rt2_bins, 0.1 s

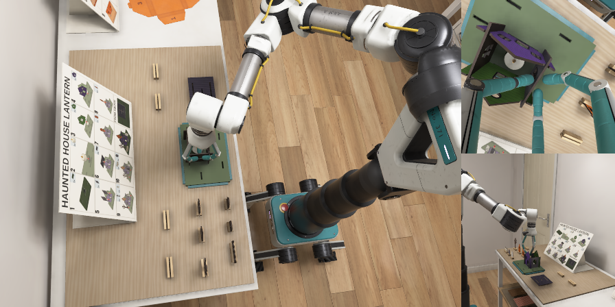R 486 -173 94, -1 5 -100, 0 100 5, 15, tips 0 -14 200, 12 7 199, -12 7 199. Base. Camera 573 191 1174, -16 -31 -94, -98 14 12

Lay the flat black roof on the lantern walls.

0 128 128 131 128 128 128 232 128 128 128 128 128 128 128 128 128 128 128 128
